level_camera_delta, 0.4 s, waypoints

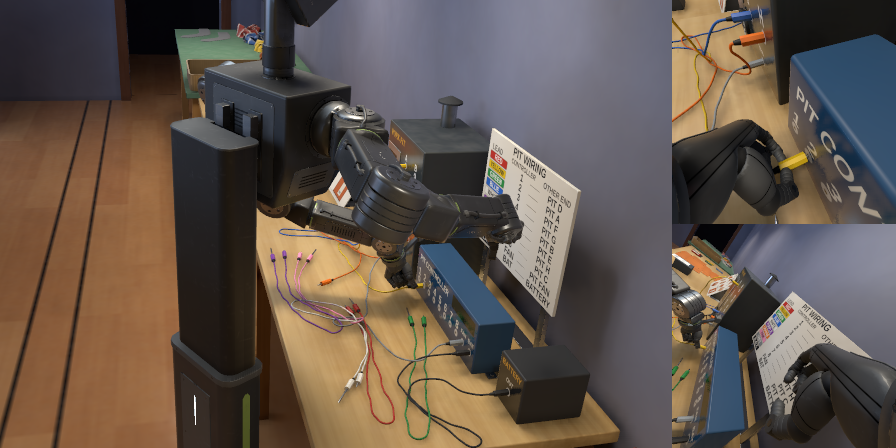R 360 648 1320, 13 94 32, 35 -34 87, 13, tips 14 21 91, 14 58 92, 6 37 62, -8 34 56, -18 33 50. L 260 957 1681, 57 78 -26, 20 -44 -88, 1, tips 15 -30 89, 15 -50 91, 5 -37 53, -8 -36 47, -18 -35 42. Base. Camera 994, 2 42 91, 100 -5 0

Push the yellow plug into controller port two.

R502501501500500500501t500500500i500499500m500500500l500500500 L502500501500500500504t500503500i500498500m500500500r500501501l500500500
